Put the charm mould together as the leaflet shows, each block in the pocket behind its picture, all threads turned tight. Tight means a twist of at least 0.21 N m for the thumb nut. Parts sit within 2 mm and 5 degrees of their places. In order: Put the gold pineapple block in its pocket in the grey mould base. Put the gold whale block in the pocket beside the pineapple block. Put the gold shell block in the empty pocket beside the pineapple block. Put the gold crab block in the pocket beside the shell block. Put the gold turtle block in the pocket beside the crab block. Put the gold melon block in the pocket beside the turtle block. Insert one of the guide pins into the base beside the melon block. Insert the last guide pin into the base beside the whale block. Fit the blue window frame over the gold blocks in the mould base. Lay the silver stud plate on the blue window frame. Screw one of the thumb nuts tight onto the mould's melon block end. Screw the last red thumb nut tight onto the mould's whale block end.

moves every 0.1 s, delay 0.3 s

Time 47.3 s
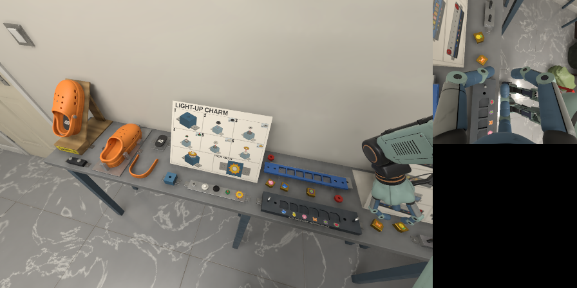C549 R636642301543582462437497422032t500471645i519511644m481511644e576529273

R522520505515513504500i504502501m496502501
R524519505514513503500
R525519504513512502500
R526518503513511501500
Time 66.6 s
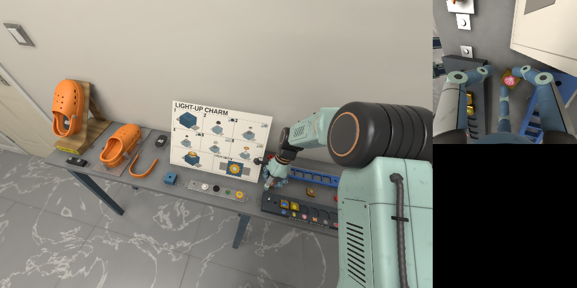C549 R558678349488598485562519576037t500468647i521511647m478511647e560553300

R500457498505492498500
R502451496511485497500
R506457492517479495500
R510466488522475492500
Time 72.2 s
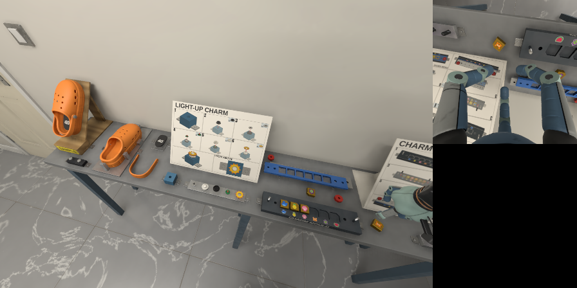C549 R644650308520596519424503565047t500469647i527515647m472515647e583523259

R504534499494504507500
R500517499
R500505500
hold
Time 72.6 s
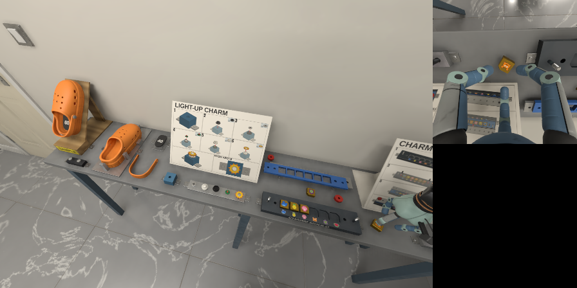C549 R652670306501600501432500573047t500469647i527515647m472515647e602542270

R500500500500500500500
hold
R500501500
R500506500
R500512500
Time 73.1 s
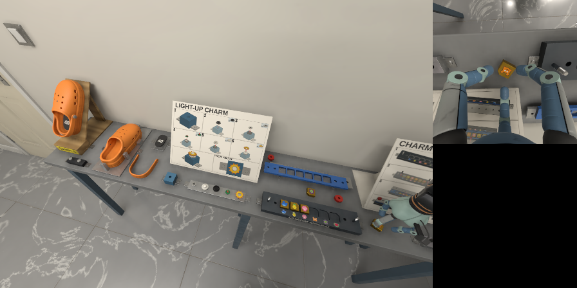C549 R653672306500600500432500574047t500469647i527515647m472515647e604546272

R500513500
R500511500
R500508500
R500505500
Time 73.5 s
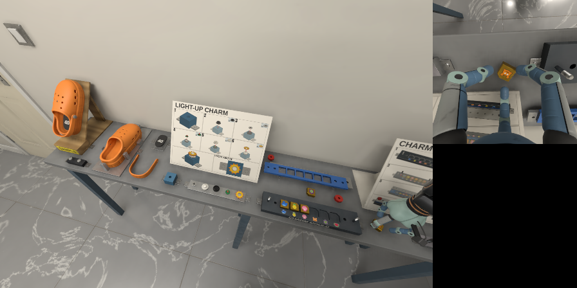C549 R653676306500600500432500574047t500469647i527515647m472515647e605548272

R500503500
hold
hold
hold
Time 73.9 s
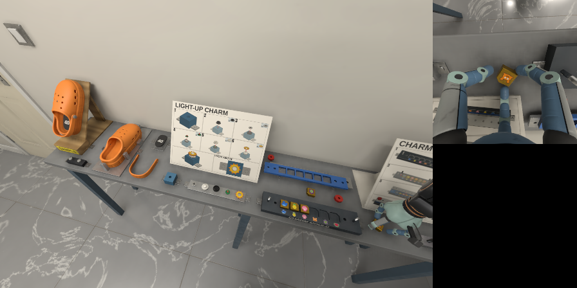C549 R653679306500600500432500574047t500469647i527515647m472515647e607550273

Rt500505500i496498500m505498500
hold
Rt500505500i496498500m505498500
Rt500505500i496498500m505497500
Rt500505500i496498500m505497500
Rt500501499i498499499m503499499
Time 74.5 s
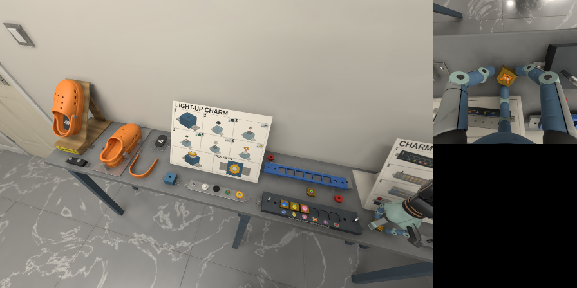C549 R653679306500600500432500574040t500472647i525514647m476514647e607550274

Rt500504498i493496497m508496496
Rt500507496i487494494m513494493
R500491500t500510496i484492493m516492492
R500475500i483492493
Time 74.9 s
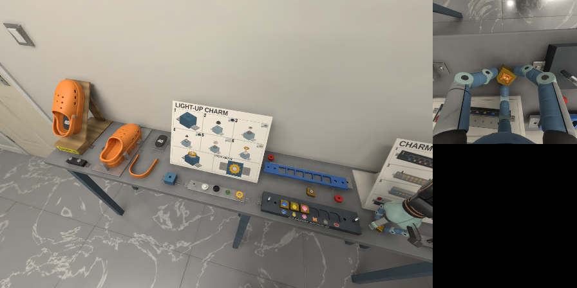C549 R653679306500600500432500574033t500477647i523512647m478512647e607550274

R498459501502499498500
R494447501505496494500
R482446502509493489500t500509496i484493493m516493493
R466454505514490484500
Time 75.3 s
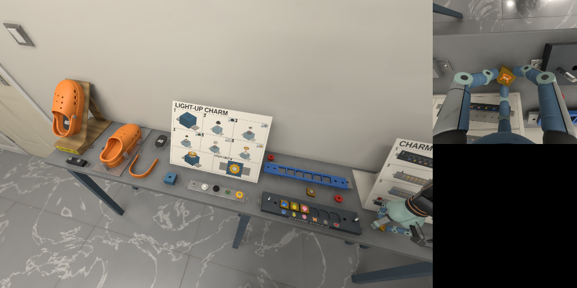C549 R653674306500600500432500574030t500479645i522511646m479510646e605547272

R453468507513488485500
R446480509507487492500
R443490511502487497500
R443499512500486500500
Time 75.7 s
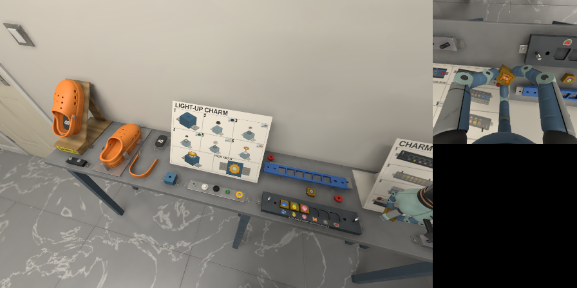C549 R645652308516598515425502566030t500479645i522511646m479510646e588528262

R441507512498485502500
R443515512495486504500
R453526512489488507500
R463540510481488511500
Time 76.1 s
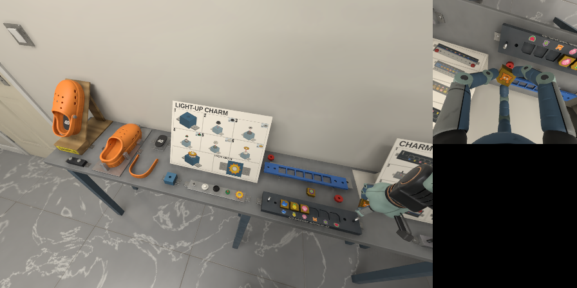C549 R620647313520595525414505550030t500479645i522511646m479510646e573519257

R477544508481490510500m516494493
R489538504488494506500
R496526501495497503500
R499510500499499502500
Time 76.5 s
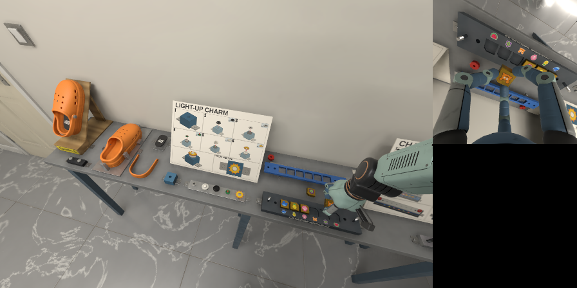C549 R599659317506599511405503531030t500479645i522511646m479510646e572525268

hold
hold
R500500499i483494492m516495493
R500501500500500499500
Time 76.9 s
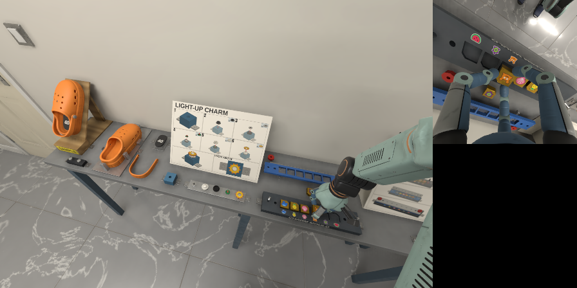C549 R595670318500600500403500525030t500479645i522511646m479510646e575533278

R500503501499499499500
R500505501498499499500
R499506501498499499500
R499505500
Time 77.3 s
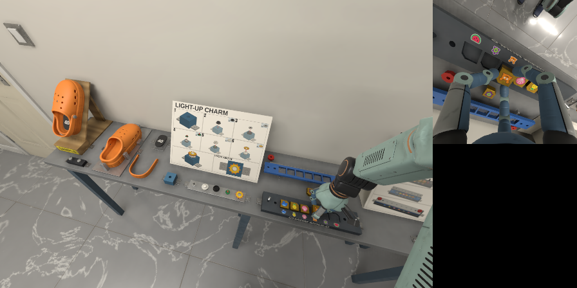C549 R595671318500600500403500525030t500479645i522511646m480510646e575534279

R500504500
R500504500
R500504500
R500504500
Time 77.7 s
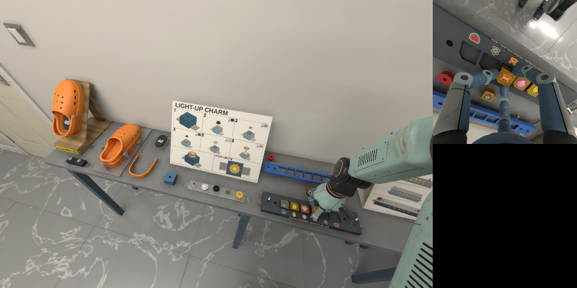C549 R595673318501600498403502524030t500479645i522511646m480510646e575535281

R500504500
hold
hold
Rt500505498i490496496m509497497
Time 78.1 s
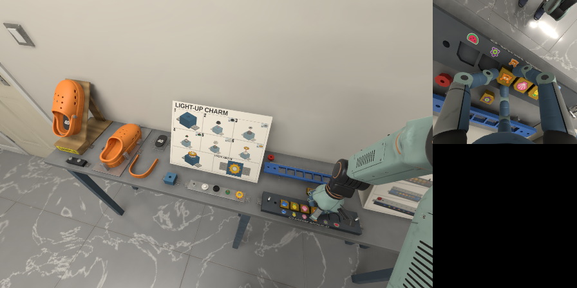C549 R595675318501600498403502524030t500479645i522511646m480510646e576536282

R500500500t500501500i499500500m501500500
Rt500498500i502501500m498501500
R500500500t500496500i503502500m497502500
R500499500t500493500i504503500m495503500
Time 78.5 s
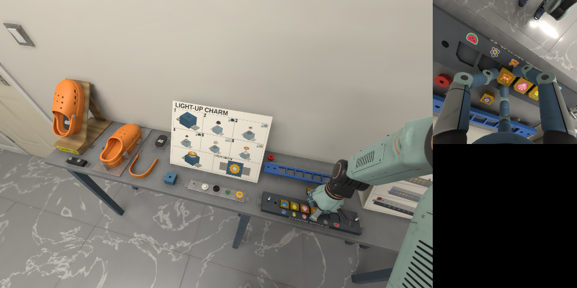C549 R595675318501600498403502524031t500479645i523511646m479511646e576537282

R500496500t500493501i504504500m494504501
R500486500500500499500t500495501i502502500m496503501
R501478504501499498500t500497501i500501500
R506481518506495493500
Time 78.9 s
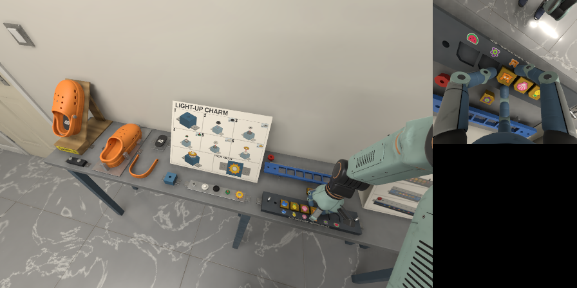C549 R595675318501600498403502524040t500473645i526514646m476513646e576536282

R511489534510491487500m500501500
R512498543502489485500t500499500
R512504543492490484500
R509511530491493487500
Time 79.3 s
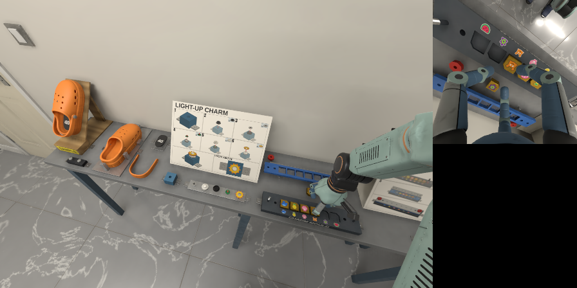C549 R598667324509599504402508519046t500470646i527515646m473515647e573532278

R505514516495496491500
R502510506
hold
hold
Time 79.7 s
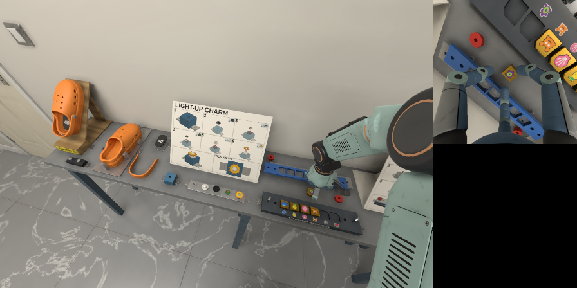C549 R603670339529596499404529505046t500469646i527515646m473516647e570540287

hold
R500507500
R500513500
R500514500
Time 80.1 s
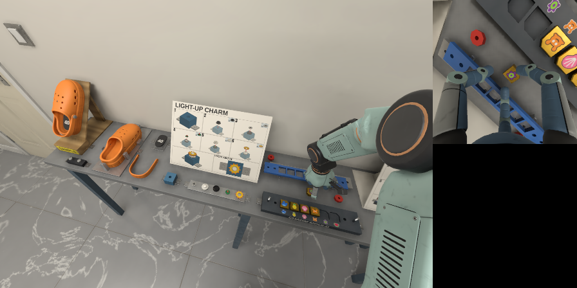C549 R603671340531595498405531504046t500469646i527515646m473516647e569543290

R500511500
R500508500
R500505500
R500503500
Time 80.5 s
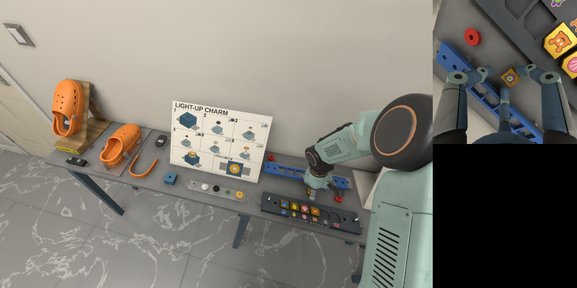C549 R603676340531595498405531504046t500469646i527515646m473516647e570545292

hold
hold
Ri496498501m504497501
hold
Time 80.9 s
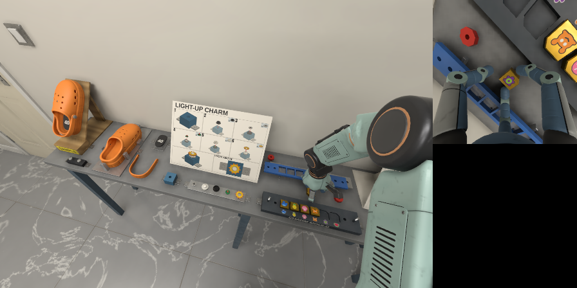C549 R603678340531595498405531504046t500469646i527515646m473516646e570547293

Rm504497500
Ri495497500m506497499
Ri494497499m507497499
Ri493497498
Ri492497498m508497498
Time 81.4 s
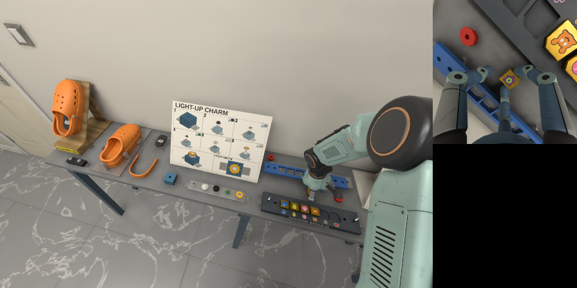C549 R603678340531595498405531505041t500469646i524514647m476513647e570547293

Ri490498497m509497497
Ri490499497m510498497
Ri489501497m510499497
Rm510500497
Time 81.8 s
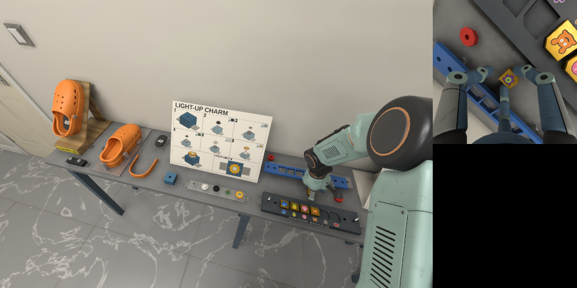C549 R603678340531595498405531505038t500469646i523511648m478512648e570547293

hold
R500499500500501500500
R500491500503507501500
R500483500506514503500
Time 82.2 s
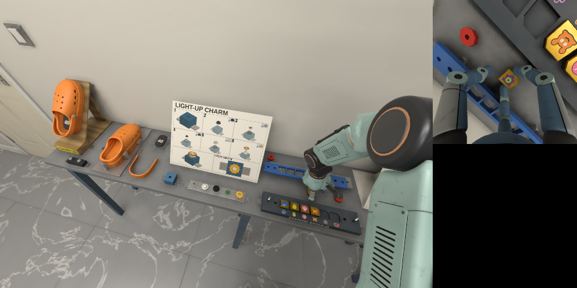C549 R603678340531595498405531504038t500469646i522512648m478512648e570547293

R501482498508524506500
R501484495511532508500
R501486494512535509500
R501488492512536509500
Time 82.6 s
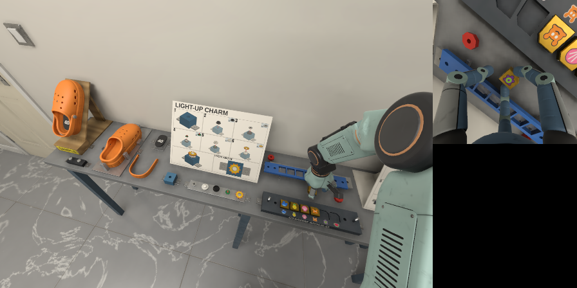C549 R603674340528596500406527521039t500469646i522513648m478513648e570544291

R501491490511536508500
R501493490510536508500
R500495490510536508500
R500496489509536508500
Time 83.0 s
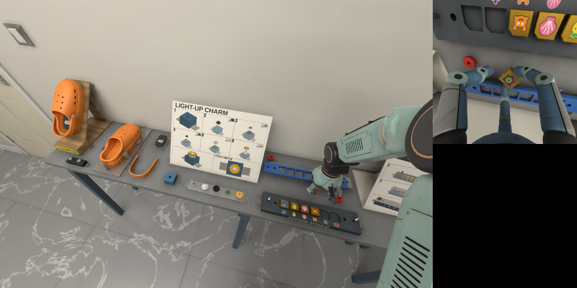C549 R603668336515599507434505575039t500469646i522513648m478513648e573537283

R500497488508536508500
R500498488506536508500
R500499489502536509500
R501499490499537510500
